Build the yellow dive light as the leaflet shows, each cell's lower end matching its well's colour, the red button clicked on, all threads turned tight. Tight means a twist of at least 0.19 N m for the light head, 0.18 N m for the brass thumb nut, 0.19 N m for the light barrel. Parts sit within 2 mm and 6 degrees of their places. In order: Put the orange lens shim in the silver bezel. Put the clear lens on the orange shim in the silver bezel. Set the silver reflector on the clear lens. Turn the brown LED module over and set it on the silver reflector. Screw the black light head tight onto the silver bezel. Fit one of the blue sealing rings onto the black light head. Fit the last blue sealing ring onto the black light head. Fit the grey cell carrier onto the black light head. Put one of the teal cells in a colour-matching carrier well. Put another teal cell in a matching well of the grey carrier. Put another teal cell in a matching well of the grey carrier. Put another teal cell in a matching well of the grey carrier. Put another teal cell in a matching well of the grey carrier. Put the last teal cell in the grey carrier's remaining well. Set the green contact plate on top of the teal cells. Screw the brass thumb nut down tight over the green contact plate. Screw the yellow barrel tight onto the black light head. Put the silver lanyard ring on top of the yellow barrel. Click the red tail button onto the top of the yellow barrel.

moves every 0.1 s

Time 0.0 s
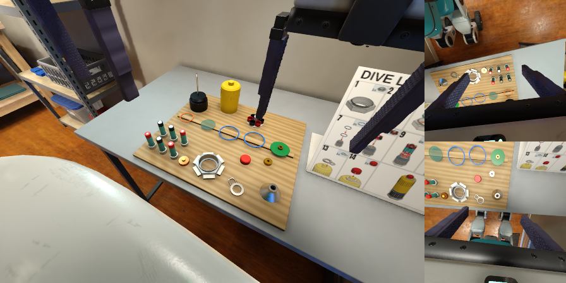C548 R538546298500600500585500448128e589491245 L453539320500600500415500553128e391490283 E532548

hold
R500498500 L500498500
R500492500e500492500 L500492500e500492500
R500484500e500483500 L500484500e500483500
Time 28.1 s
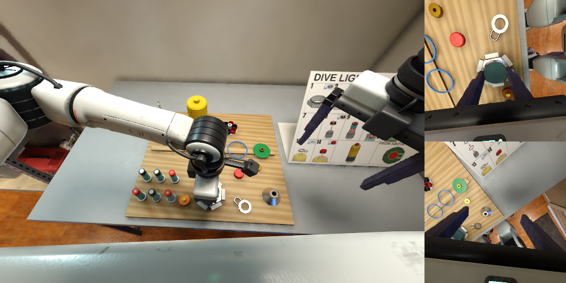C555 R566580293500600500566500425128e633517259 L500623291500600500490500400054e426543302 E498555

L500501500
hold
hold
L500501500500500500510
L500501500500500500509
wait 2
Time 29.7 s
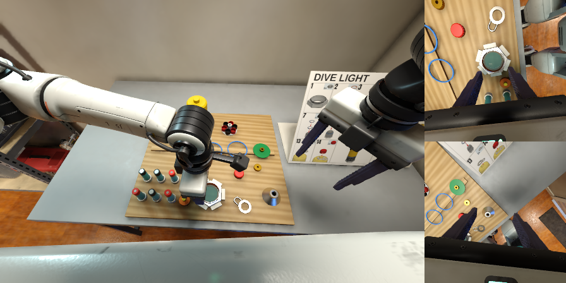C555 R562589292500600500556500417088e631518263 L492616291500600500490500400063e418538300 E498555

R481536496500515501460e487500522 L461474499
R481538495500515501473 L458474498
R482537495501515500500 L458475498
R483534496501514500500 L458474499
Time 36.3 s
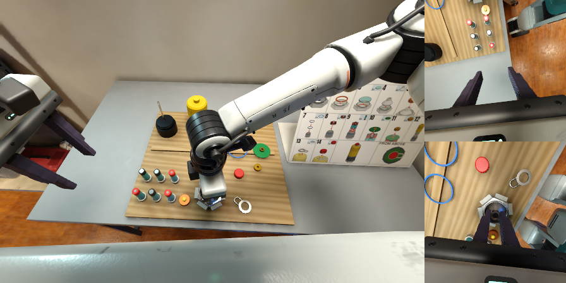C555 R500620291500600500519500402021e568525308 L433579288500600500490500400063e369526252 E498555

hold
hold
hold
hold
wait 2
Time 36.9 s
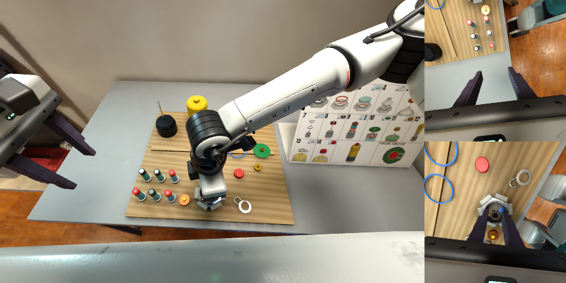C555 R500620291500600500519500402032e568525308 L433579288500600500490500400063e369526252 E498555

R500493500 L491500500500496500500
R499486500500500500518 L481500500500493500500
R494484498 L472500499500490500500
R489487496 L467500499500489500500
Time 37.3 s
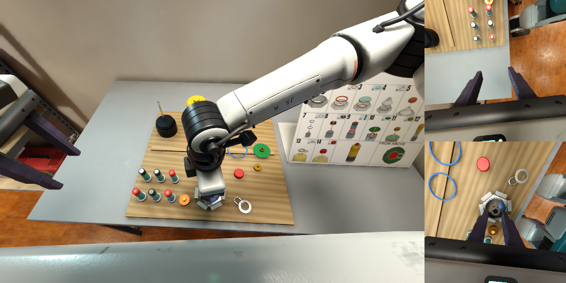C555 R498615290500600500519500402036e568522307 L424579288500600500502500400063e367528245 E498555

R481494495 L470500499500490500500
R474502493 L477500499500492501500
R471509492 L488500500
R471513493 L496500500500499500500
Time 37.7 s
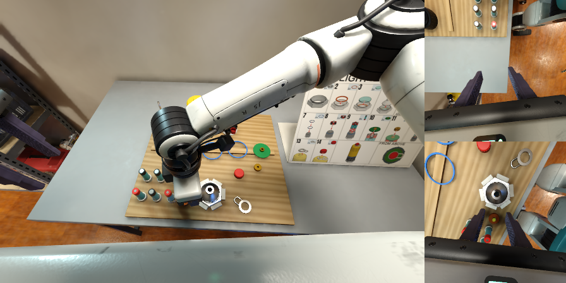C555 R487616287501600500519500402050e557524307 L416579288500600500512500401063e365531236 E498555

R477513494
R483509496
R491505498
hold
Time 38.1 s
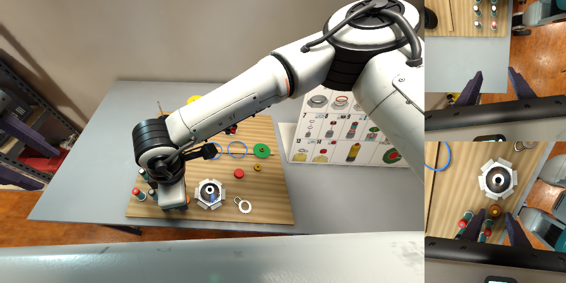C555 R481620286501600500519500402050e548527307 L416579288500600500512500401063e365531236 E498555

hold
hold
R500505500
R501512501
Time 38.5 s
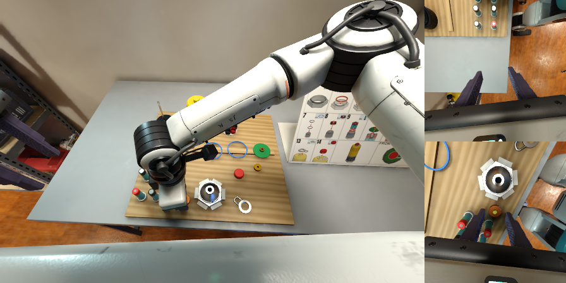C555 R481621286500600500519500402050e548528307 L416579288500600500512500401063e365531236 E498555

R501516501
R500517501
R500513500
R500508500
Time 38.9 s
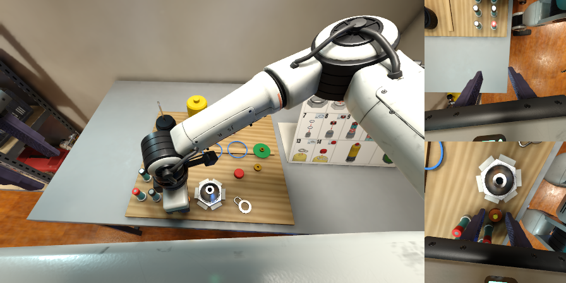C555 R481628286500600500519500402050e548532307 L416579288500600500512500401063e365531236 E498555

R500504500
hold
hold
R500500500500500500472
hold
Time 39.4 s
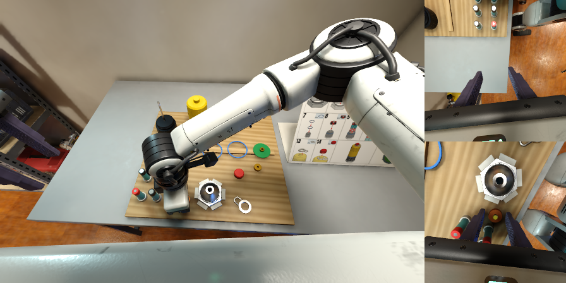C555 R481628286500600500519500402049e547532307 L416579288500600500512500401063e365531236 E498555

hold
hold
hold
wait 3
R499496500501500503500 L505500501499498498489
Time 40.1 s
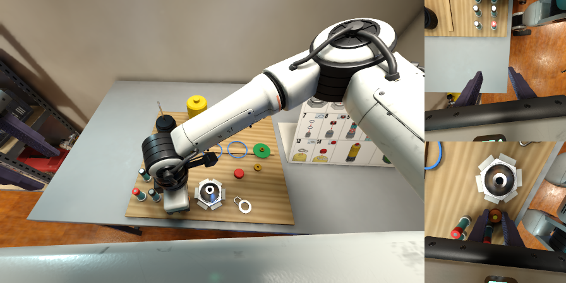C555 R481628286500600500519500402033e547532307 L416579288501600500512500401063e365531236 E498555

R498491500501499507500 L511500502497497495500
R498485501501498511500 L517500504495495491500
R497481501502497514500e528489502 L522500505494494488500
R498479503502497516500 L526500504494493486500
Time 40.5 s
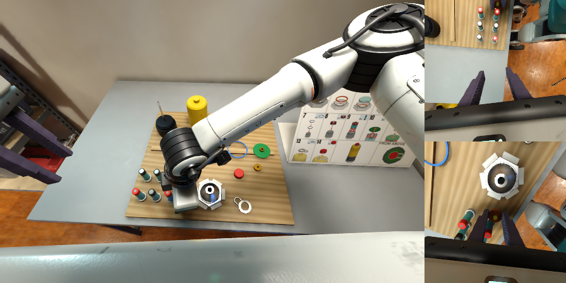C555 R480621287481598503522507403033e557529308 L424579289516598493519490402052e365531239 E498555

R500478505502497516500 L527499505494493485500
R503478507502497517500 L528499506493492485500
R505479509502497518500 L528499506493492485500
R506479509502496518500 L528498506493492485500
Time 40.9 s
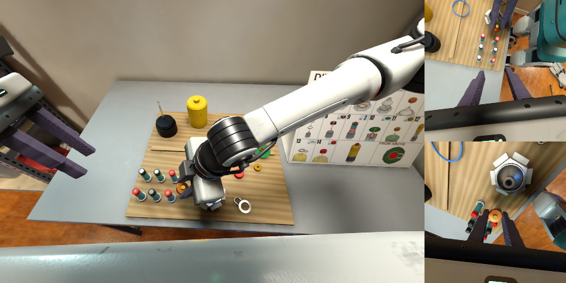C555 R482612290455589504523516404033e578528306 L437578292539591486527474407052e366531242 E498555

R507479510503496517500 L528498506493492484500e502499503
R508480511503497517500 L527498506493492484500
R508480510502497517500 L527497507494492485500
R508479510502497517500e542503477 L527498507493492485500
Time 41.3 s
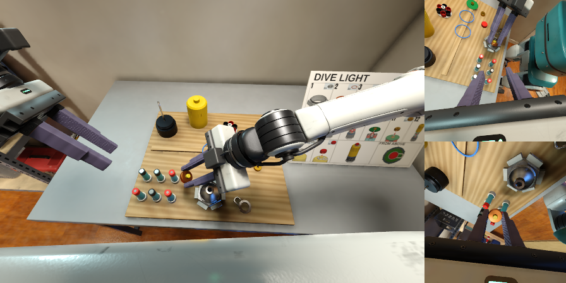C555 R485602295433574505523526406033e600532299 L449577295561577483530457415052e366532244 E498555

R508479510502497517500e538501476 L527497507493492485500
R508479510502496517500e531497477 L527497507493492485500
R509479509502496517500e524492479 L526497507494493485500
R508481510503498515500e521498481 L522497506495493487500
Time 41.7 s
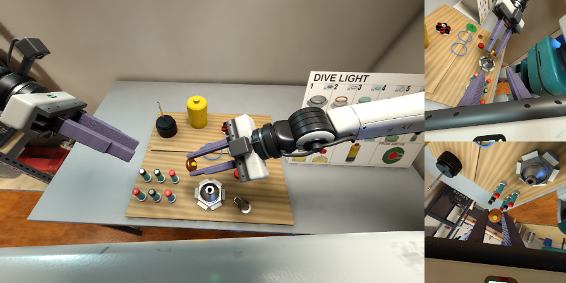C555 R489593299416554503519535408033e614530288 L461576298579559483527442423052e367534246 E498555

R506484509503499513500e521521480 L518497505495494489500
R505485507502498512500e520536478 L517498505495495490500
R507483508502497514500e519545473 L520497506495494488500
R509480508503497516500 L523497507494493486500
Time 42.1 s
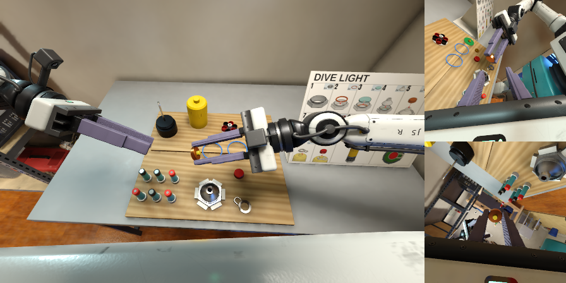C555 R492586303407537502514541410033e623543278 L470575301589543486523431431052e367536248 E498555

R510478508503497517500 L524496508493492486500
R510477509503497518500 L524496509493492485500
R510478509503497517500 L524496508493492485500
R509480509503497516500 L524496509493492485500
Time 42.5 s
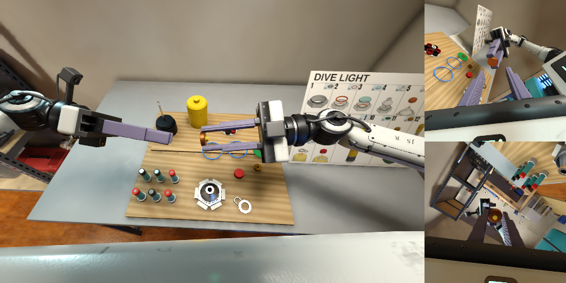C555 R497576307401512498507547412033e626559267 L480573304598521494513420442052e369541251 E498555

R507483507502497513500 L523496508494492485500
R505488505501498509500 L521497508494493487500
R502493502501500505500 L516497506495495490500
L511498505496496492500
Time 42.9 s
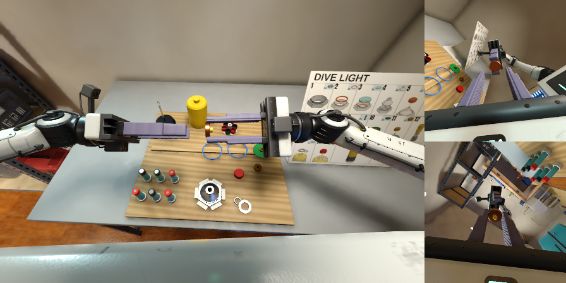C555 R499572308400500497503550413033e625565265 L489572308600503502503414449052e371548254 E498555

R500500500500500501500 L506499502498497495500
L502500501
hold
hold
L504500500
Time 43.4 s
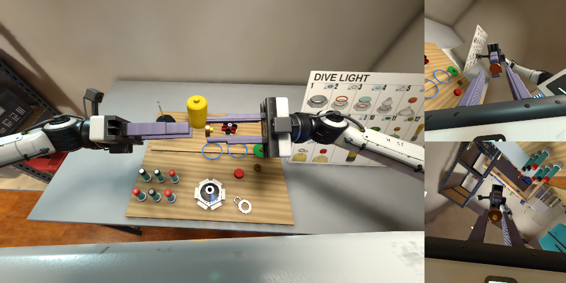C555 R499572309400500496503550413033e625566265 L490572308600500504502413450052e371550255 E498555

L509500500
L514500500
L516500500
L516499500
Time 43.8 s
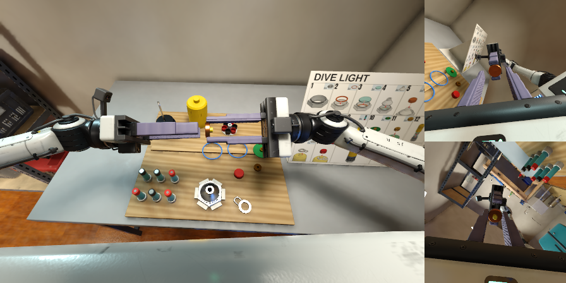C555 R499572308400500496503550413033e625566265 L495572308600500504502413450052e373552258 E498555

L513500501500500501500
L509500501
L505500500
hold
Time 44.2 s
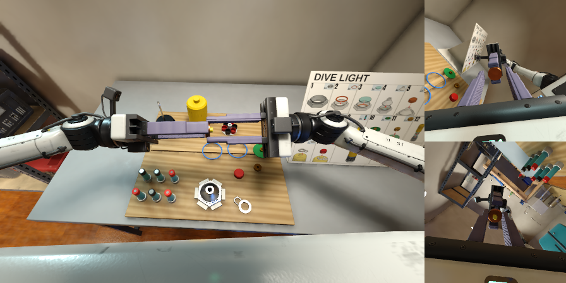C555 R499572308400500496503550413033e625566265 L500571308600500504502413450052e375553261 E498555

L501500500
L500500500500500500470
hold
hold
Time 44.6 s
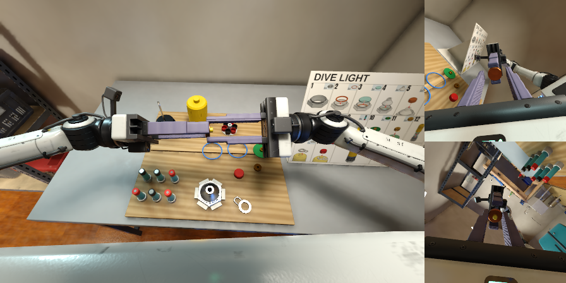C555 R499572309400500496503550413033e625566265 L500571308600500504502413450044e375553261 E498555

hold
hold
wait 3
R500500500500500500517
hold
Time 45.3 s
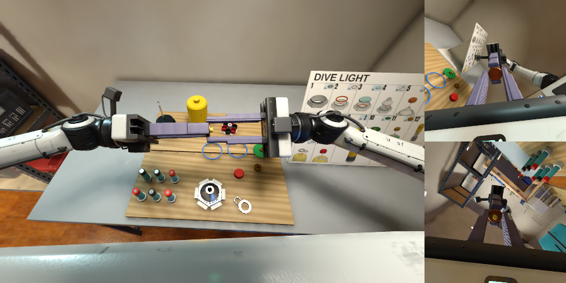C555 R499572308400500496503550413033e625566265 L500572308600501504502413450033e375553261 E498555

hold
hold
hold
hold
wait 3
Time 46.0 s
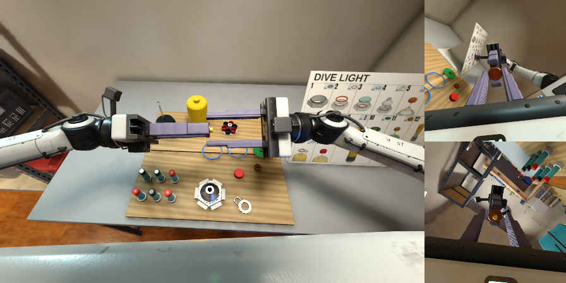C555 R499572308400500496503550413050e625566265 L500572308600501504502413450033e375553261 E498555

Le501508497
Le501514494
Le502516493
Le502516493
